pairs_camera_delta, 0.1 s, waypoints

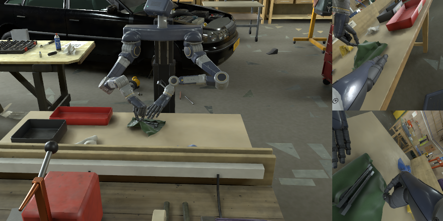R -154 52 1876, -6 98 21, 96 12 -26, 0, tips 15 40 123, 17 54 124, 7 45 63, -11 43 56, -22 42 51. L -53 23 2130, -9 86 50, 66 -32 68, 30, tips 55 -104 75, 27 -143 97, 4 -154 102, -18 -145 98, -39 -123 85. Base. Camera 1744, -1 -90 -43

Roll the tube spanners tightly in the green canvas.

R: position x=+8 y=-24 z=+19 rotation rx=-4.6 ry=-0.6 rz=+1.3 thumb thumb_x=+3 thumb_y=+23 thumb_z=-10 index index_x=+4 index_y=-22 index_z=-11 middle middle_x=+0 middle_y=-1 middle_z=+1 ring ring_x=+1 ring_y=-1 ring_z=+1 little little_x=+0 little_y=+0 little_z=+0 | L: position x=-5 y=+1 z=+1 rotation rx=+1.2 ry=-2.5 rz=-0.2 grip=+1 thumb thumb_x=+0 thumb_y=+0 thumb_z=+0 middle middle_x=+0 middle_y=+1 middle_z=+0 ring ring_x=+0 ring_y=+0 ring_z=-1 little little_x=+0 little_y=+0 little_z=+0 | base forward=+0 left=+0 turn_left=+0.0
